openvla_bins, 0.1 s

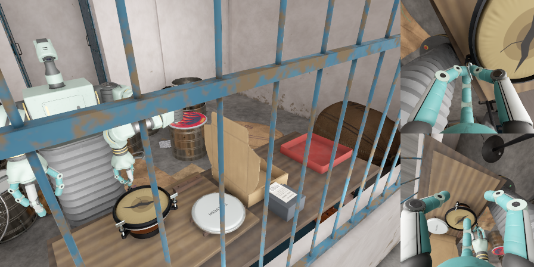R -438 187 683, 6 89 46, -48 -38 79, 74, tips 0 -45 146, 39 22 147, -39 22 147. L -314 209 1072, 6 88 46, 66 32 -69, 0, tips 0 12 146, 5 -2 145, -4 -5 146. Base. Camera 822, -6 -88 -46

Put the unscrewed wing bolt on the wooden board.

128 128 128 128 128 128 133 128 128 128 128 128 128 128 128 128 128 128 128 127 114 121 34 128 128 128 128 128 128 128 128 128 128 128 128
